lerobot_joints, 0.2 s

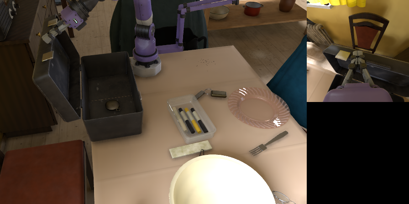R joints 32 5 85 39 29 -1, 281 -350 361, 28 -83 -48, -95 -32 1, 0. Camera 1054 -183 763, -72 15 -68, 21 98 0
{"j1.pos": 32.0, "j2.pos": 5.0, "j3.pos": 84.7, "j4.pos": 39.4, "j5.pos": 29.1, "j6.pos": -0.7, "grip.pos": 0}

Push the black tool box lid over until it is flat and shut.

{"j1.pos": 33.7, "j2.pos": 7.1, "j3.pos": 86.0, "j4.pos": 36.9, "j5.pos": 25.9, "j6.pos": 2.1, "grip.pos": 0}
